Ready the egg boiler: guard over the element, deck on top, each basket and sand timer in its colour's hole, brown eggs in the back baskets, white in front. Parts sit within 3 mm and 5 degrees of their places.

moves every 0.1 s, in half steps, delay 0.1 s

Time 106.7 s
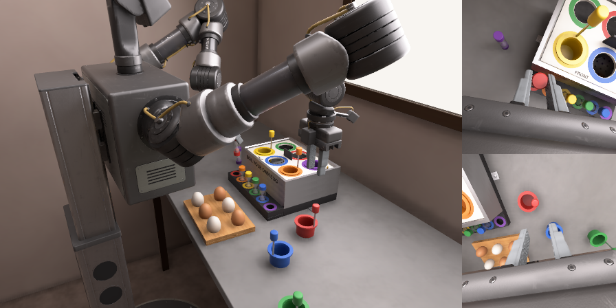C525 R554605447500600500544500410033e552515388 L503627536542585532560500420023e488522548

L497550496
L498522498
hold
hold
hold
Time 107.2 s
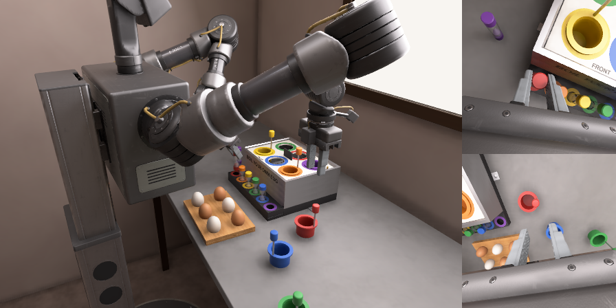C525 R554605447500600500544500410033e552515388 L503636536542585532560500420023e492529546

L500514498
L498530498
L498540498
L500538500
L500532500
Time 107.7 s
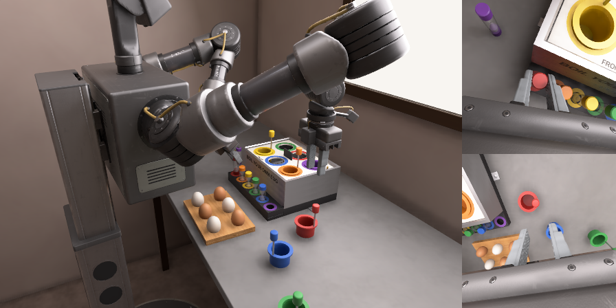C525 R554605447500600500544500410033e552515388 L503643536542585532560500420023e495537545

L498522500e507520493
L500510500e503508493
Le501502496
hold
hold
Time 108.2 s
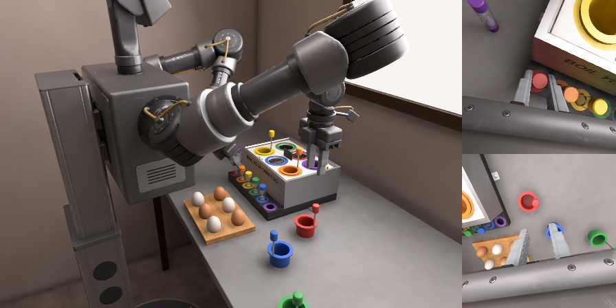C525 R554605447500600500544500410033e552515388 L503646536542585532560500420023e496540544

hold
L498500500500500500510
hold
hold
L500500500
L500488500
